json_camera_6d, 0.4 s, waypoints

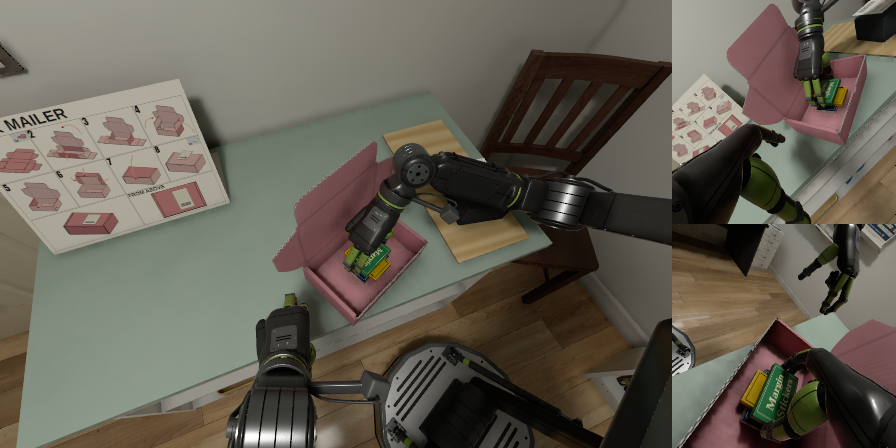R 74 65 666, 0 48 88, -70 62 -34, 79, tips 15 0 125, 24 95 126, 6 95 126, -10 42 56, -22 41 51. L -56 195 505, 0 49 87, 16 86 -48, 96, tips 15 13 123, 24 -104 125, 6 -106 126, -10 -40 66, -22 -39 60. Base. Camera 1471, 0 -49 -87
{"right": {"position": [0.074, 0.065, 0.666], "rotation": [0.710, 0.617, -0.340, -0.704, 0.623, -0.341], "gripper": 0.079, "thumb": [0.015, 0.000, 0.125], "index": [0.024, 0.095, 0.126], "middle": [0.006, 0.095, 0.126], "ring": [-0.010, 0.042, 0.056], "little": [-0.022, 0.041, 0.051]}, "left": {"position": [-0.056, 0.195, 0.505], "rotation": [0.987, -0.142, 0.077, 0.162, 0.860, -0.485], "gripper": 0.096, "thumb": [0.015, 0.013, 0.123], "index": [0.024, -0.104, 0.125], "middle": [0.006, -0.106, 0.126], "ring": [-0.010, -0.040, 0.066], "little": [-0.022, -0.039, 0.060]}, "base": [0.000, 0.000, 0.000]}

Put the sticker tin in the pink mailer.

{"right": {"position": [0.073, 0.073, 0.678], "rotation": [0.703, 0.624, -0.341, -0.711, 0.615, -0.340], "gripper": 0.067, "thumb": [0.016, -0.001, 0.125], "index": [0.024, 0.096, 0.126], "middle": [0.006, 0.096, 0.126], "ring": [-0.010, 0.041, 0.056], "little": [-0.021, 0.040, 0.052]}, "left": {"position": [-0.057, 0.195, 0.505], "rotation": [0.987, -0.139, 0.075, 0.158, 0.859, -0.486], "gripper": 0.096, "thumb": [0.015, 0.013, 0.123], "index": [0.024, -0.105, 0.125], "middle": [0.006, -0.107, 0.126], "ring": [-0.010, -0.040, 0.067], "little": [-0.021, -0.039, 0.060]}, "base": [0.000, 0.000, 0.000]}
